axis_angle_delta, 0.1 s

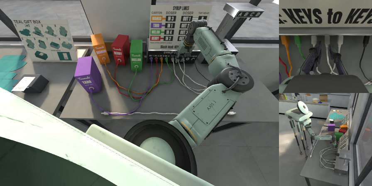R 915 -3 77, 20 8 -98, 38 -92 0, 25. Base. Head 24 57. Camera 220 29 545, 50 22 -84, 41 -91 0

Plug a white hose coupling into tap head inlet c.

position: -3.8 0.7 1.8; rotation: 0.55 0.84 0.05 0.2
base: 0.0 0.0 0.0
head: 0.1 -0.1
